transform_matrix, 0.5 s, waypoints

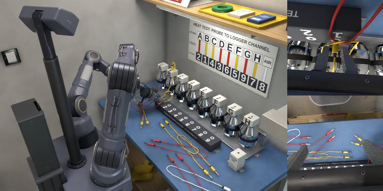R 307 33 346, 0 0 -100, 0 100 0, 110. L 639 236 84, 78 -1 -62, 2 100 1, 24. Base. Camera -215 -931 1030, 44 72 -54, 83 -55 -5
right matrix: -1.000 0.000 -0.002 0.307 0.000 1.000 -0.001 0.033 0.002 -0.001 -1.000 0.346; gripper: 0.110
left matrix: -0.623 0.016 0.782 0.639 0.015 1.000 -0.008 0.236 -0.782 0.007 -0.623 0.084; gripper: 0.024
base: 0.000 0.000 0.000

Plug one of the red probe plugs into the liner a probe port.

right matrix: -1.000 0.000 -0.003 0.307 0.000 1.000 -0.002 0.033 0.003 -0.002 -1.000 0.346
left matrix: -0.627 0.016 0.779 0.597 0.016 1.000 -0.007 0.237 -0.779 0.008 -0.627 0.122
